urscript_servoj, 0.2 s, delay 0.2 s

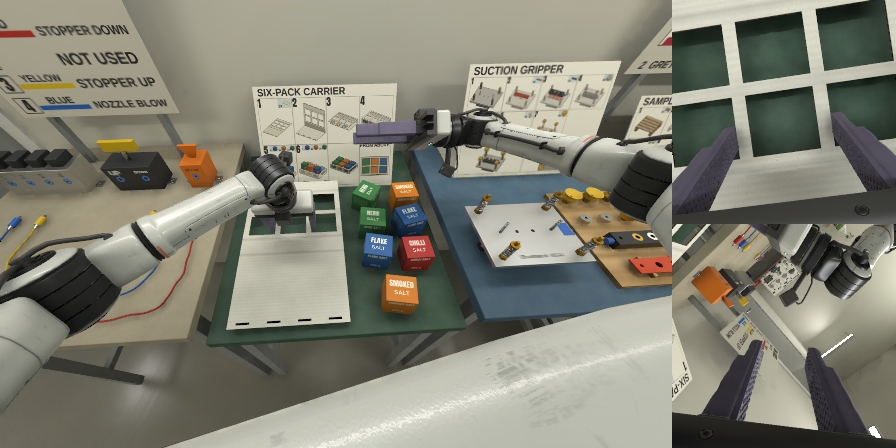R joints 71 51 -88 59 3 71 120, 587 -193 281, 20 98 0, -66 13 74, 45. L joints 64 6 -79 70 -131 76 -128, 573 -12 44, 31 -6 -95, -20 -98 -1, 97. Torso joints 395. Base. Head -15 52. Camera 143 -20 577, 59 -16 -79, -26 -97 0
servoj([1.2422, 0.8898, -1.5424, 1.0369, 0.0448, 1.2338, 2.0893]) # right
rq_move(165) # right
servoj([1.1196, 0.1122, -1.3757, 1.2136, -2.2941, 1.3342, -2.2418]) # left
rq_move(61) # left
set_torso([0.395])
set_base([0.000, 0.000, 0.0000])
set_head([-0.2623, 0.9069])

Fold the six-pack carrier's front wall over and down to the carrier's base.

servoj([1.2400, 0.8876, -1.5423, 1.0389, 0.0446, 1.2289, 2.0870]) # right
servoj([1.1174, 0.2855, -1.3950, 1.6788, -2.5317, 1.4025, -1.9785]) # left
rq_move(81) # left
set_torso([0.397])
set_base([0.000, 0.000, -0.0002])
